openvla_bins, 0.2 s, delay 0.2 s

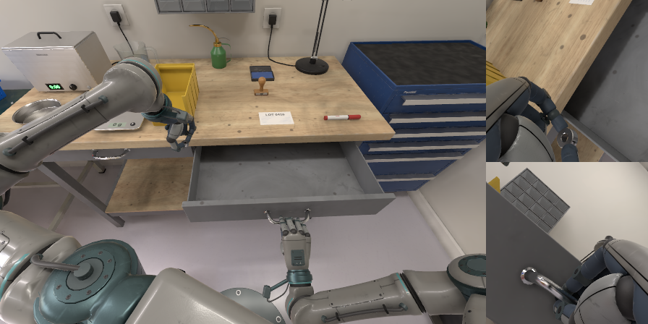R 124 185 598, -3 -41 91, -3 -91 -41, 0, tips 16 47 120, 20 58 122, 6 52 122, -13 54 120, -27 61 108. L -165 -44 544, -10 77 63, -31 58 -76, 0, tips 18 -33 104, 19 -62 104, 7 -32 70, -8 -28 65, -17 -30 57. Camera 626, 0 -63 -77

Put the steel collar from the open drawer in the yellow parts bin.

128 128 128 128 128 128 0 128 128 128 128 128 128 128 128 128 128 128 128 128 127 128 114 95 135 132 123 116 0 128 128 128 128 128 128 128 128 128 128 128 128 128 128 128
